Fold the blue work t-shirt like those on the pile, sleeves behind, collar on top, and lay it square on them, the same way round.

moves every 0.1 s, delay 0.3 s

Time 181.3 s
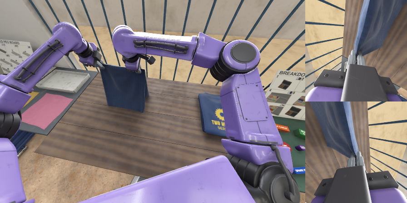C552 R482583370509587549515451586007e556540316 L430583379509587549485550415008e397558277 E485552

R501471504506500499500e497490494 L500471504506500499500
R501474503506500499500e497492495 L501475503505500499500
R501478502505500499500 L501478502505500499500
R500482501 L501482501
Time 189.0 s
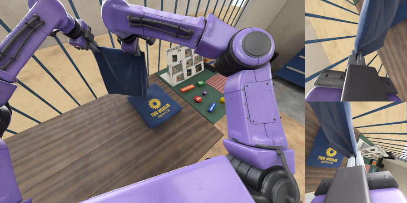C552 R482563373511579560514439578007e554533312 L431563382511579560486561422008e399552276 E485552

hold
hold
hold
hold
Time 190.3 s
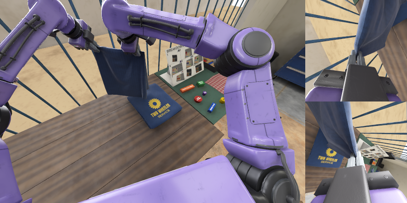C552 R482563373511579560514439578007e554533312 L431563382511579560486561422008e399552276 E485552

R504500513502494500500 L503501503502494500500
R505501516502493500500 L504501503502492500500
R506501520502492500500 L505501504502491500500
R507501522503491500500 L505501504503491499500
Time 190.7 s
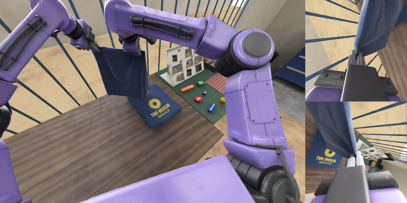C552 R483563375509579561511438578007e556534313 L431563382509579561488562422008e399552276 E485552

R507501522503490500500 L506502505503490499500
R507501522503490501500e513515508 L506502505503490500500
R506501522503490501500 L506501505503490500500
R506501523503490501500 L506501505503490501500
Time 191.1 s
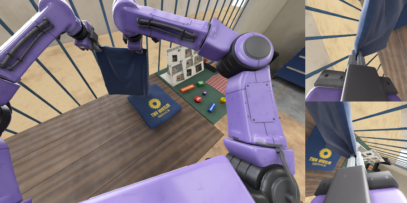C552 R485564381504577564504436577007e559537314 L433563384503577564495564423008e400551276 E485552

R506501523503490500500 L507501505503490500500
R505501523503490500500 L507501504503490500500
R505501522503490500500 L507501504503490500500
R505501522503490501500 L507501504502490501500
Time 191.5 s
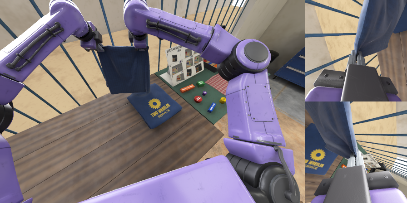C552 R487564389495575566495434575007e563542317 L435564386495575566505567426008e403549277 E485552

R505501522503490501500 L508501505502490501500e514498507
R504501523503490501500 L509501505502490501500e514499506
R504502523503490501500 L509501505503490501500
R503501523503490501500 L508501505503490501500
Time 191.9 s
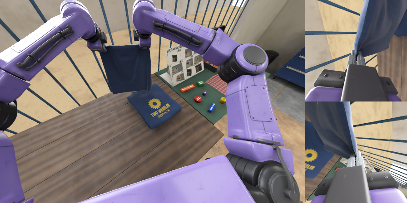C552 R489565397488573567487432572007e566545318 L437565387488573567513569428008e407547279 E485552

R503501522503490501500 L508501505503490501500
R503500522503490501500e501513504 L509501505503490501500
R504501522503490501500 L509501505502490501500
R503501522503490501500 L510501505502490501500
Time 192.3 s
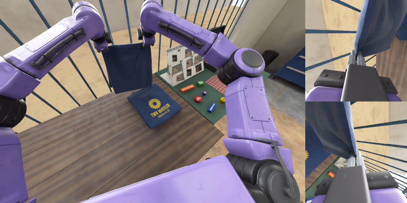C552 R490565403481571567481430569007e566548319 L439565389480571568519570432008e410547281 E485552

R503502522503490501500 L510502505502490501500
R502502521503490501500 L510502505503490501500
R502503521503490501500 L510503505503490501500
R502504521503490501500 L510504505503490501500
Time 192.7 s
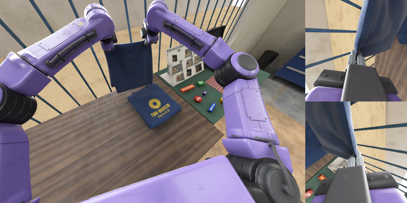C552 R491566411472569567474428564007e566552320 L442566390472569567526572436008e417546283 E485552

R501507521503490502500 L510506505502490501500
R501508519502491502500 L509508505502491502500
R501507517502492502500 L508508505502492502500
R501507513502494501500 L507507504502494501500
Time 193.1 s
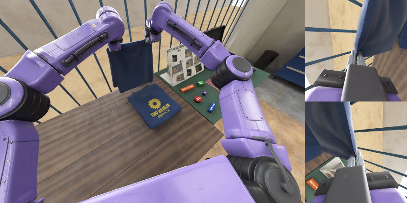C552 R491567418464567565468426559007e564555321 L446567392464567565533574441008e424546285 E485552

R500505510502495501500 L506505502502495501500
R500505507 L504504501501497500500
R500502505501498500500 L503503501501498500500
hold
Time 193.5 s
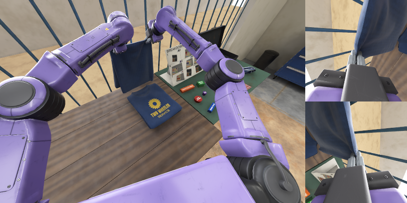C552 R492569423457565562464424554007e560557322 L448569394457565563537576446008e432548287 E485552

R500500501501499500500 L500501500500499500500
hold
hold
hold
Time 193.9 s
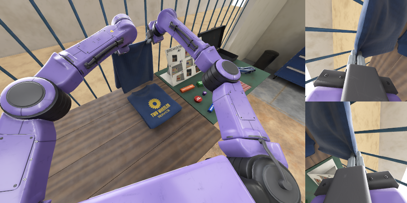C552 R492571426455564562462424552007e559558323 L449571395455564562538577448008e435548288 E485552

hold
hold
R500499499
R500498499
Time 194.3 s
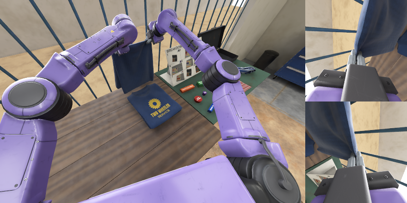C552 R492571426454564562462423552007e559559323 L449571395455564561538576448008e435549288 E485552

hold
hold
hold
hold
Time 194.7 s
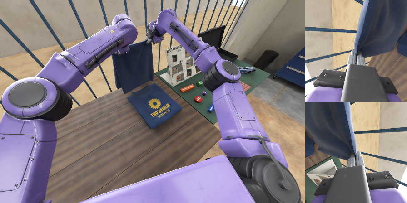C552 R492571426454564562462423552007e559559323 L450571395455565561538576448008e435549288 E485552

hold
hold
hold
hold
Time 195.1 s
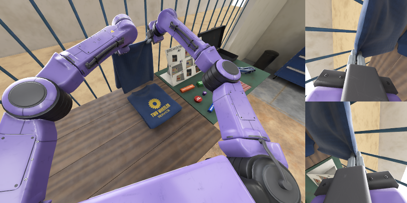C552 R492571426454564562462423552007e559558323 L450571395455565561538576448008e435549288 E485552

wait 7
R500501499 L500500499
R500503499 L501502499
R500507499 L501506499
R501510498 L502510498e495505502
R502514497e509509501 L502514497e492506502
R503516495e513511502 L503515495
R505515493 L505514493
R507512490 L508512490
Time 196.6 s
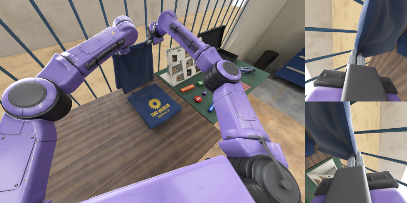C552 R492573425454564562462423551007e561560323 L450573394455565561538576448008e434550288 E485552

R510509486499500500500 L510509486
R513507482 L513506482
R515505479 L514505479
R516504477 L516504477
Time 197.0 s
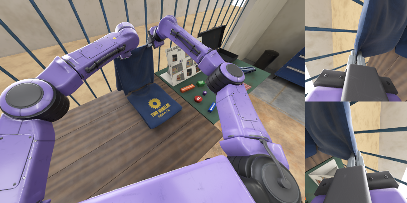C552 R493576423455564562462423552007e565562323 L451577392455564562538576448008e432550288 E485552

R516504477 L516505477
R516506477e531505492 L516506478e493495498
R515508479 L515508479e494497499
R514510480 L513510481500500500500
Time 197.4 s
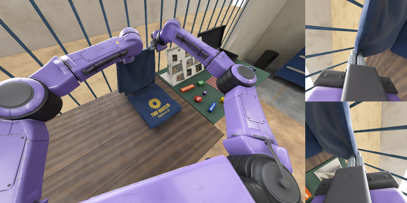C552 R498579417455564562462424552007e578562321 L456579386455564562538577448008e428547286 E485552

R513513482 L513512481
R512513482 L513513482
R513514482 L513514482
R513515482 L512515482
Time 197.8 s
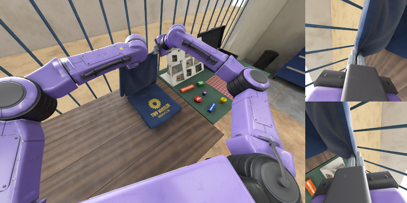C552 R503582410455564562462424552007e587565318 L461582379455564562538577448008e426547286 E485552

R512515482 L512516483e500501500
R512516483 L512516483e499502500
R512515483 L512516483
R512516484 L512516483
